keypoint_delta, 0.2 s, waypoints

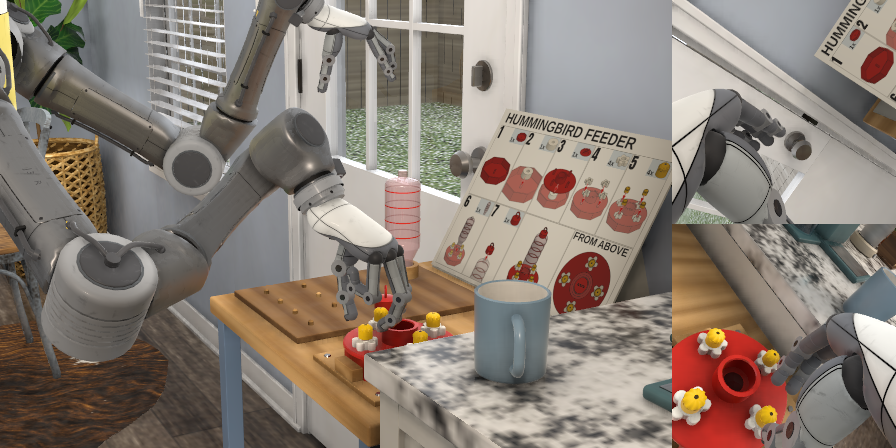R 38 420 1186, 0 100 0, 81 0 -59, 37, tips 14 24 134, 26 76 136, 7 77 135, -11 44 70. L 34 195 1781, 12 95 30, -97 18 -18, 104, tips 9 10 133, 25 -112 135, 6 -113 135, -11 -113 131. Base. Camera 508, 0 25 97, 100 1 0

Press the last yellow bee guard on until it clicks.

R514497490504500497496500502t500500500i500499500m500500500r500499501 L500500500 B500500500
